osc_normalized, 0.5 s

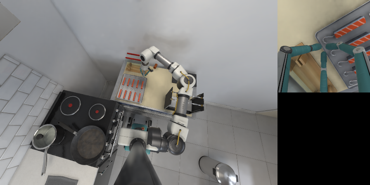R 619 25 88, 0 0 -100, -43 90 0, 12, tips 0 -12 200, 10 6 199, -11 6 199. Camera 92 4 949, 36 5 -93, 14 -99 0

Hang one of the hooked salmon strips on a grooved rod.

[-0.002, -0.002, -0.093, 0.000, 0.000, 0.000, 0.86, 0.000, 0.000, 0.000, 0.000, 0.000, 0.000, 0.000, 0.000, 0.000]
